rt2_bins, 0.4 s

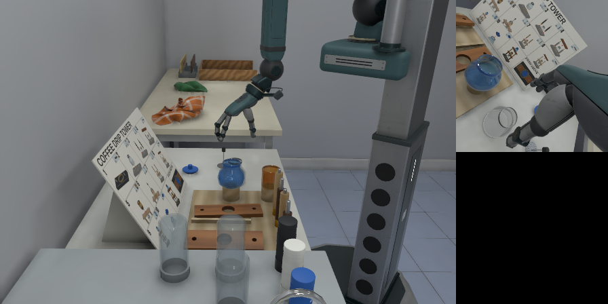R 316 364 173, 0 0 -100, 60 80 0, 96, tips 15 -8 124, 24 103 125, 6 103 125. Base. Camera -367 1358 600, 54 -75 -37, -81 -59 2

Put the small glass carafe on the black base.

0 128 128 102 128 128 128 0 128 128 128 128 128 128 128 128 128 128 128 128
